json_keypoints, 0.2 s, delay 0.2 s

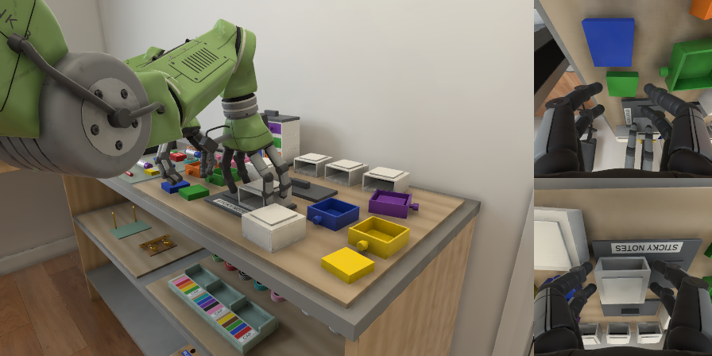R 447 -40 57, 20 1 -98, -1 100 1, 84, tips 18 -50 147, 18 50 147, -18 50 147, -18 -50 147. L 414 140 57, -5 -42 -91, 99 -12 0, 57, tips 18 37 147, 18 -37 147, -18 -36 146, -18 36 146. Base. Camera 56 -479 275, 66 69 -32, 72 -70 -2
{"right": {"points": [423.4, -41.4, 174.6, 447.5, -92.2, 56.7, 446.6, 11.4, 57.3], "thumb": [18.4, -50.0, 146.7], "index": [18.4, 49.6, 146.7], "middle": [-18.4, 49.6, 146.8], "ring": [-18.4, -50.1, 146.8]}, "left": {"points": [419.8, 190.9, 165.3, 452.3, 135.8, 56.6, 375.3, 145.0, 56.6], "thumb": [18.4, 36.7, 147.0], "index": [18.4, -36.7, 146.9], "middle": [-18.4, -36.2, 146.3], "ring": [-18.4, 36.2, 146.3]}, "base": [0.0, 0.0, 0.000]}

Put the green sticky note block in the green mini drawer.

{"right": {"points": [423.3, -43.4, 207.7, 443.3, -96.4, 89.7, 447.9, 8.0, 89.9], "thumb": [18.4, -50.7, 146.6], "index": [18.4, 50.2, 146.7], "middle": [-18.4, 50.0, 146.7], "ring": [-18.4, -51.1, 146.8]}, "left": {"points": [417.3, 188.7, 144.0, 444.9, 135.1, 34.9, 378.3, 143.0, 34.8], "thumb": [18.4, 31.8, 146.1], "index": [18.4, -31.7, 145.9], "middle": [-18.4, -31.2, 146.3], "ring": [-18.4, 31.2, 146.3]}, "base": [0.0, -0.1, 0.000]}
